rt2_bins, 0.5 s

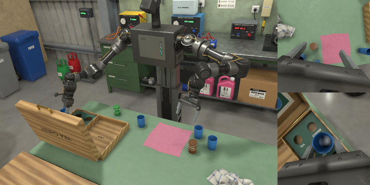R 667 -464 141, 40 -18 -90, -42 -91 0, 55. L 462 403 259, 41 -12 -90, -27 -96 0, 110. Base. Camera 1472 812 1102, -69 -50 -52, -54 84 -9

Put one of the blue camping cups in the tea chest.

0 126 132 97 128 128 128 141 128 128 128 128 128 128 0 128 128 128
